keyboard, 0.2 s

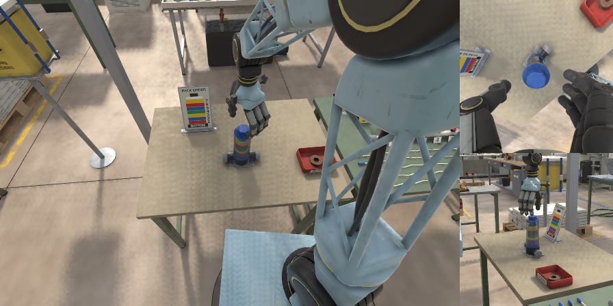R 54 564 547, 0 100 0, 68 0 -73, 104, tips 0 -63 176, 30 60 178, 0 64 178, -30 60 178. Camera 828, 0 82 58, 100 0 0

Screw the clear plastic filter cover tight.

> r28 w1 x1 middle 0 -1 0
